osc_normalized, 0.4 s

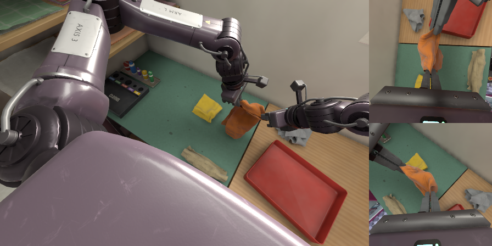R 536 -38 279, 36 42 -83, 77 -64 1, 3. L 536 75 279, 27 -29 -92, -96 -4 -27, 2. Base. Head 35 59. Camera 112 38 748, 41 29 -86, 57 -82 0

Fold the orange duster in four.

[-0.051, -0.003, 0.030, -0.007, 0.016, 0.032, 0.94, -0.052, -0.004, 0.035, 0.034, 0.021, -0.050, 0.94, 0.000, 0.000, 0.000, 0.000, 0.000]
